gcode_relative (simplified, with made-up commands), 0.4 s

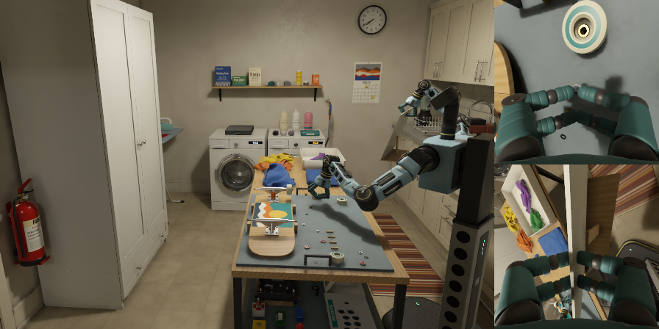R 483 -418 410, 42 13 -90, -86 -27 -44, 0, tips 19 -7 107, 19 6 108, -19 6 108, -19 -7 108. L 530 354 45, 27 15 -95, -74 -60 -31, 3, tips 19 9 109, 19 -10 110, -19 -6 108, -19 6 108. Base. Camera -633 1809 738, 74 -62 -26, -65 -76 -1

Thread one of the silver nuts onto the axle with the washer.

T2 G91 G1 X1.5 Y3.3 Z9.6 A4.4 B-9.5 C2.9 S0.0
